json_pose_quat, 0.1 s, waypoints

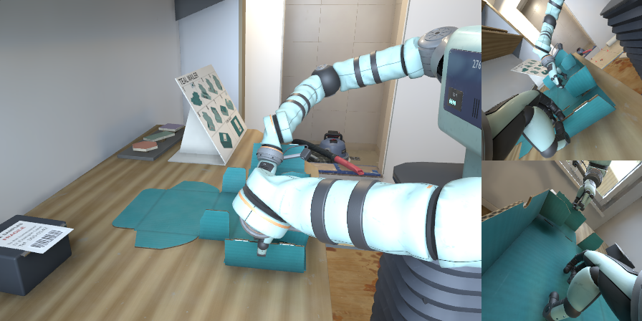R 479 -10 0, 1 1 -100, 37 93 1, 25, tips 15 13 90, 13 66 91, 5 36 62. L 470 224 54, 4 -19 -98, -19 96 -20, 0, tips 11 -31 83, 16 -46 92, 5 -36 63. Base. Camera 446 764 416, 11 -93 -35, -99 -12 0
{"right": {"position": [0.479, -0.010, 0.000], "rotation": [0.001, 0.191, 0.982, 0.006], "gripper": 0.025, "thumb": [0.015, 0.013, 0.090], "index": [0.013, 0.066, 0.091], "middle": [0.005, 0.036, 0.062]}, "left": {"position": [0.470, 0.224, 0.054], "rotation": [0.010, -0.098, 0.990, -0.098], "gripper": 0.000, "thumb": [0.011, -0.031, 0.083], "index": [0.016, -0.046, 0.092], "middle": [0.005, -0.036, 0.063]}, "base": [0.000, 0.000, 0.000]}

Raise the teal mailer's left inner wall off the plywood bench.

{"right": {"position": [0.478, -0.011, -0.012], "rotation": [0.000, 0.186, 0.983, 0.001], "gripper": 0.028, "thumb": [0.013, 0.013, 0.092], "index": [0.012, 0.070, 0.094], "middle": [0.006, 0.037, 0.062]}, "left": {"position": [0.468, 0.225, 0.045], "rotation": [0.007, -0.092, 0.991, -0.094], "thumb": [0.015, -0.028, 0.091], "index": [0.017, -0.042, 0.092], "middle": [0.005, -0.037, 0.063]}, "base": [0.001, 0.001, 0.000]}
